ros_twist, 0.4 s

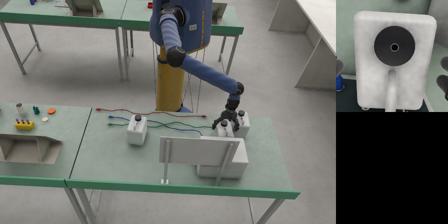R 857 -268 170, 0 0 -100, 56 83 0, 139, tips 0 -82 176, 15 80 178, -15 80 178. Base. Camera 1556 -1356 1577, -54 43 -73, 58 81 5

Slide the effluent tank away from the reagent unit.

twist: {linear: {x: 0.018, y: -0.012, z: -0.107}, angular: {x: -0.01, y: 0.01, z: 0.02}}
gripper: {position: 0.139}
thumb: {thumb_x: 0.000, thumb_y: 0.000, thumb_z: 0.000}
index: {index_x: 0.000, index_y: 0.000, index_z: 0.000}
middle: {middle_x: 0.000, middle_y: 0.000, middle_z: 0.000}
cmd_vel: {linear: {x: 0.000, y: 0.000}, angular: {z: 0.000}}
